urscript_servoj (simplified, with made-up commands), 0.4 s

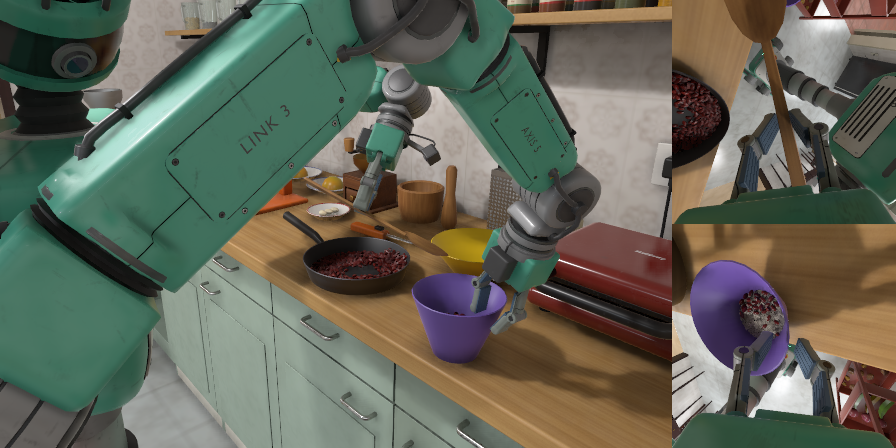R joints 132 -12 13 83 25 -50 -12, 550 -49 95, -8 33 -94, 21 -92 -34, 30. L joints 109 37 76 89 -37 -93 20, 447 178 201, -52 -32 -79, -35 -76 54, 16. Torso joints 293. Base. Camera 140 -589 469, 30 89 -34, 94 -33 -2
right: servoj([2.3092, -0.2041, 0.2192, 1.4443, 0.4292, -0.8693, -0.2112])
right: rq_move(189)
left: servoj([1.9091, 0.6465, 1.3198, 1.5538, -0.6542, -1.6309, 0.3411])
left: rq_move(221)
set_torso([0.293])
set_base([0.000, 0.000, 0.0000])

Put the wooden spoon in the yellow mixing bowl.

right: servoj([2.3602, -0.1800, 0.2136, 1.4546, 0.4171, -0.9161, -0.2082])
left: servoj([1.9925, 0.6861, 1.2321, 1.5380, -0.8405, -1.6632, 0.3538])
left: rq_move(255)
